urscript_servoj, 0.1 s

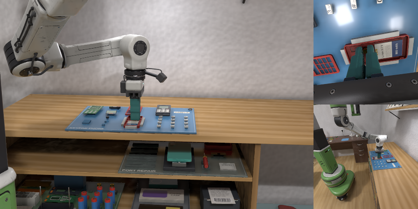R joints -69 55 95 109 -55 -97 -147, 705 29 24, 0 0 -100, -96 -28 0, 9. Torso joints 446. Base. Camera -453 -466 366, 91 33 -23, 34 -94 1
servoj([-1.1979, 0.9581, 1.6638, 1.9069, -0.9579, -1.6872, -2.5573])
rq_move(231)
set_torso([0.446])
set_base([0.000, 0.000, 0.0000])

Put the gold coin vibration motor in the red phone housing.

servoj([-1.1995, 0.9553, 1.6674, 1.9030, -0.9539, -1.6834, -2.5538])
rq_move(233)
set_base([0.000, 0.000, 0.0001])
